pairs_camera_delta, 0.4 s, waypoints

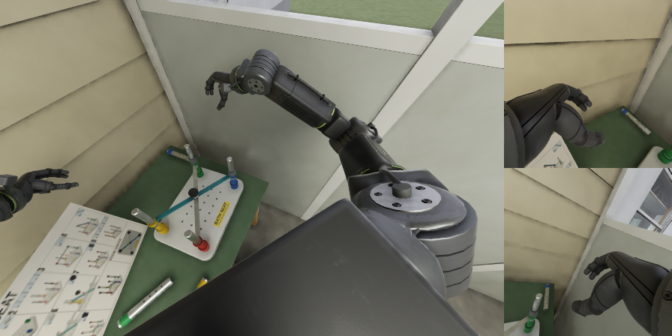R -117 -215 525, -46 44 77, -51 -84 17, 49, tips 12 9 104, 20 70 106, 5 69 105, -8 34 55, -18 33 50. L -549 34 501, 38 -3 92, 82 47 -32, 49, tips 13 -8 105, 20 -70 105, 6 -70 105, -9 -33 55, -18 -33 50. Base. Camera 834, 0 -57 -82

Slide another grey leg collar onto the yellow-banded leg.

R: position x=+0 y=+0 z=+0 rotation rx=+0.1 ry=+0.1 rz=+0.0 thumb thumb_x=+0 thumb_y=+0 thumb_z=+0 index index_x=+0 index_y=-1 index_z=+0 middle middle_x=+0 middle_y=+0 middle_z=+0 ring ring_x=+0 ring_y=+0 ring_z=+0 little little_x=+0 little_y=+0 little_z=+0 | L: position x=+0 y=+0 z=+0 rotation rx=+0.1 ry=+0.1 rz=+0.0 thumb thumb_x=+0 thumb_y=+0 thumb_z=+0 index index_x=+0 index_y=+0 index_z=+0 ring ring_x=+0 ring_y=+0 ring_z=+0 little little_x=+0 little_y=-1 little_z=-1 | base forward=-34 left=+101 turn_left=+0.0
